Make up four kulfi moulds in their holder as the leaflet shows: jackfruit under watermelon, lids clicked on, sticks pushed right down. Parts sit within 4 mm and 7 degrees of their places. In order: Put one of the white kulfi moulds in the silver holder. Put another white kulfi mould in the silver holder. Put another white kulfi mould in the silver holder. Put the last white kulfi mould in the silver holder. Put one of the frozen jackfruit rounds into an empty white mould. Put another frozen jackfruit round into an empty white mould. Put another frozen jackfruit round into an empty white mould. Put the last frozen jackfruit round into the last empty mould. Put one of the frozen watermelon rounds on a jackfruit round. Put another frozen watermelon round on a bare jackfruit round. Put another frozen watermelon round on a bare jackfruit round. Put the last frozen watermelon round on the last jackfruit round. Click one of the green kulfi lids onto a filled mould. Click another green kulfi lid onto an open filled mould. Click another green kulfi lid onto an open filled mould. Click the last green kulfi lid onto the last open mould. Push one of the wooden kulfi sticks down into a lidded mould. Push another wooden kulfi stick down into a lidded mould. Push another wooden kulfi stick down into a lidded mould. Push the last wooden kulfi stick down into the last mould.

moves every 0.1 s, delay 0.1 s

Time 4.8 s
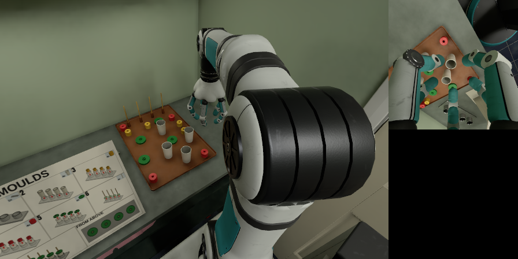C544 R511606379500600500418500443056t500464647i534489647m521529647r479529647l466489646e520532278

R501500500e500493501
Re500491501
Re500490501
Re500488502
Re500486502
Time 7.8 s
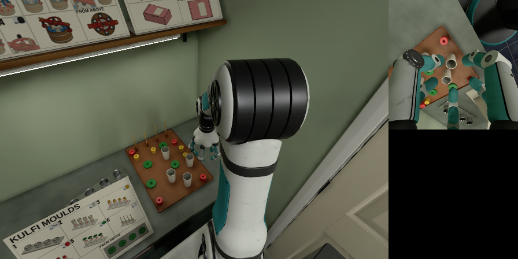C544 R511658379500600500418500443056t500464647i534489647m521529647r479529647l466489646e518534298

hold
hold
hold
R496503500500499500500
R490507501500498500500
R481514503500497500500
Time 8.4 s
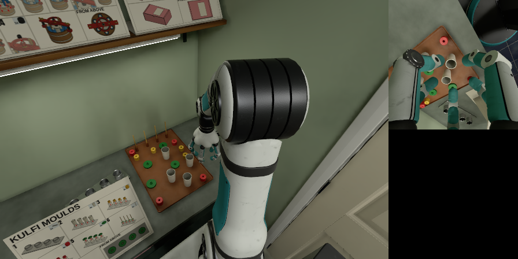C544 R509659379500600500419500442056t500464647i534489647m521529647r479529647l466489646e517534300

R473520505500496500500
R466525506500495500500
R463527506500494501500
R462527506500494501500
R462527506501494500500
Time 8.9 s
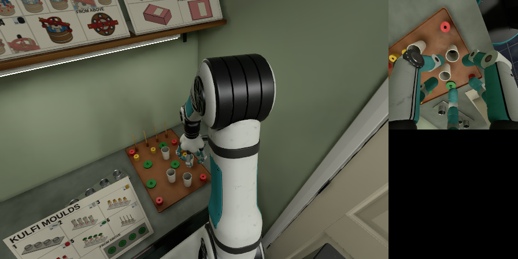C544 R493672382500600499424500435056t500464647i534489647m521529647r479529647l466489646e510539313

R462528506501494500500
R463527505500494501500
R466525505500495501500
R470522504501496501500
R478516503501497501500
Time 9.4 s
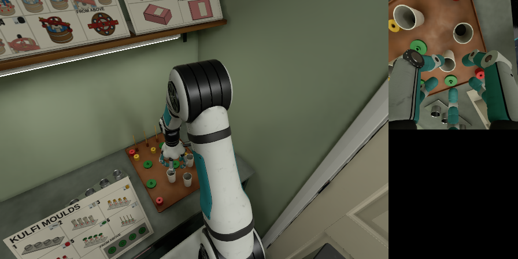C544 R472687385501600499431500427056t500464647i534489647m521529647r479529647l466489646e499548325

R487509502500498501500
R495503500
hold
hold
hold
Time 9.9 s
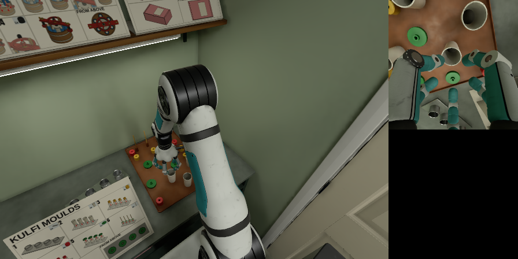C544 R467691386500600499433500425056t500464647i534489647m521529647r479529647l466489646e496550327

hold
hold
R502499500
R502498500
hold
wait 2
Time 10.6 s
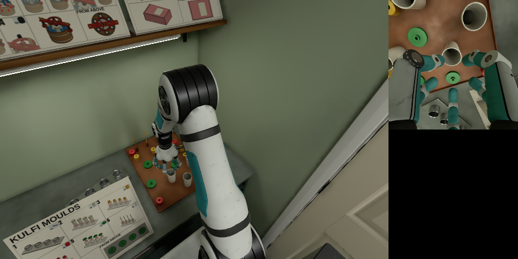C544 R467691386500600500433500426056t500464647i534489647m521529647r479529647l466489646e496550327

R502504500
R502510500500499500500
R503519501
R503523502
R503520502
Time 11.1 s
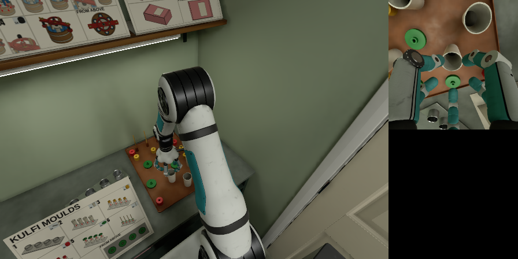C544 R468698387500600499434500425056t500464647i534489647m521529647r479529647l466489646e495554332

R503513501
R502506500
hold
hold
hold
R501502500
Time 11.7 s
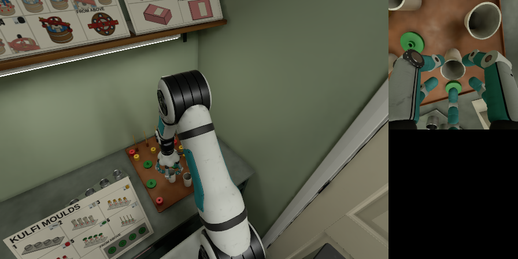C544 R469702387500600499434500425056t500464647i534489647m521529647r479529647l466489646e494556334

R501506500501500500500
R501511500
R500514500
R500513500
R501509500
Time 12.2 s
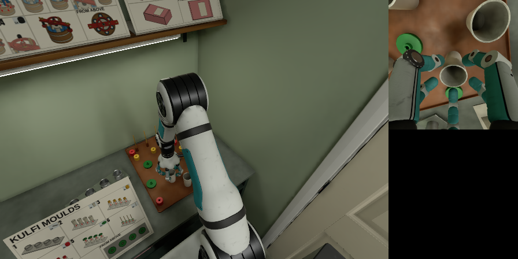C544 R468708387500600500434500425056t500464647i534489647m521529647r479529647l466489646e493559336

hold
R501500499
Rt500502500i498501500m499498500r501498500l501500500
Rt500506500i495502500m497495500r503495500l505501500
Ri492503500m495493500r505493500l508503500
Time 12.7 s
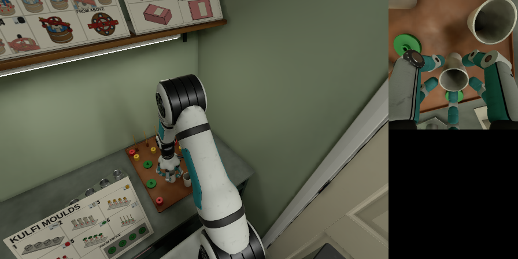C544 R468709387500600500434500425054t500466647i533489647m521528647r479528647l467489646e492561338

Rt500506500i495501500m496496500r504496500l504502500
Rt500506500i495501500m496495500r504495500l505502500
Rt500502499i498500499m498498499r502498499l502500499
Rt500504498i493502497m496494497r504494497l506502498
Ri494502497
hold
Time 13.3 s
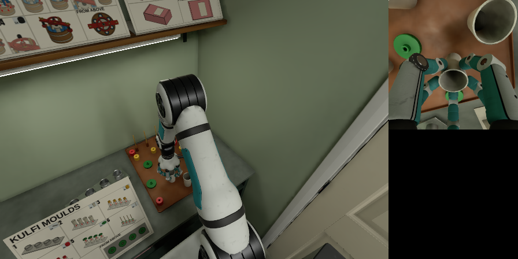C544 R468709387500600500434500425040t500472647i527491646m516523647r483523647l473491646e492561338

Rm497496498
Rt500504498
hold
hold
R501492499
R500484499
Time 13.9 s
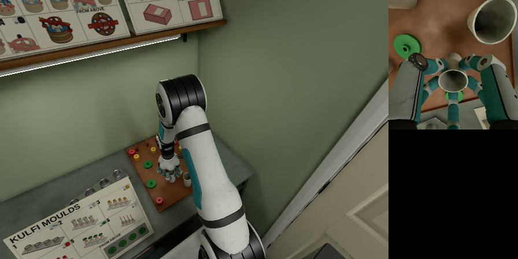C544 R468709387500600500434500425040t500472646i527491646m516522646r483523647l473491646e492560337

R497478500
R490476501
R475478502500498500500
R460482503500496500500
R451485502500496501500
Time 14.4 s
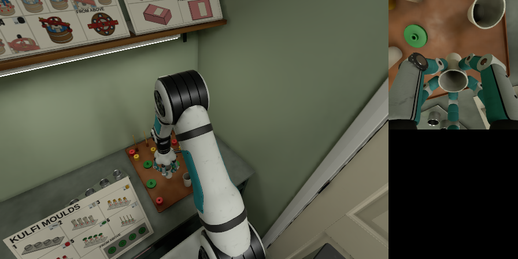C544 R460698388500600501436501424040t500472646i527491646m516522646r483523647l473491646e490556331

R448487501500496501500
R447488498500495501500
R448490494500495501500
R448493490500496501500
R448495488500496501500
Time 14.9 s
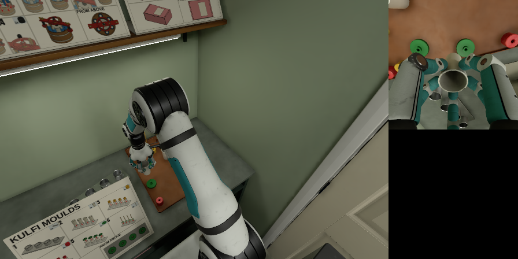C544 R434692387500600501442500419040t500472646i527491646m516522646r483523647l473491646e481559329

R449497485500496501500
R449498483500495501500
R449499483500495501500
R450499483500496501500
R451499482500496501500
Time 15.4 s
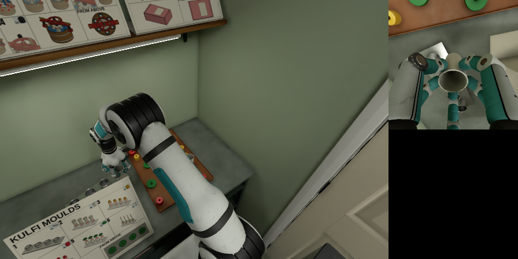C544 R402691378499600501449500414040t500472646i527491646m516522646r483523647l473491646e465569324

R451499480500496501500
R452499477500495501500
R454500473500495501500
R456501470500496501500
R458502467500496501500
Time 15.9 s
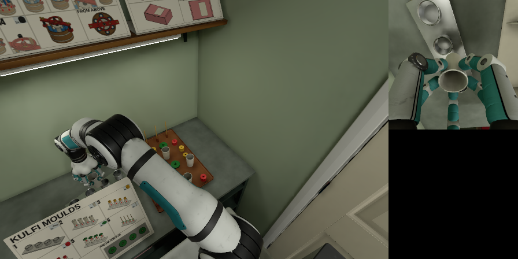C544 R378692367499600501456500410040t500472646i527491646m516522646r483523647l473491646e455578320

R462502467501496501500
R466501469501496501500
R476500477500497501500
R486500486i496502499l505503498
R494499494
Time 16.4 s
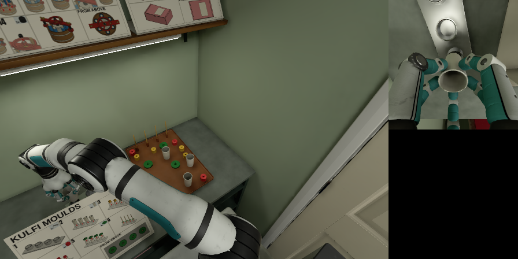C543 R357693351498600501463501407040t500472646i527491646m516522646r483523647l473491646e445590312

hold
hold
hold
R502504500499499500500
R502510499
